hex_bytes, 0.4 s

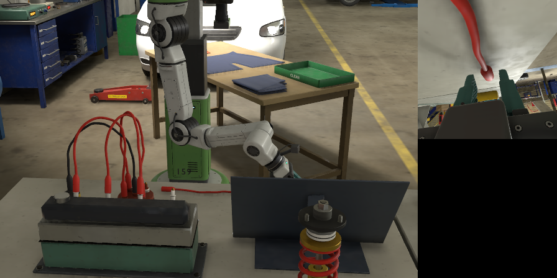R 309 789 1556, 71 70 -7, 10 0 100, 36. Base. Camera 1578, 0 36 93, 100 1 0

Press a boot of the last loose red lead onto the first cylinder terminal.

80A80089E7FB803805FFF800800800
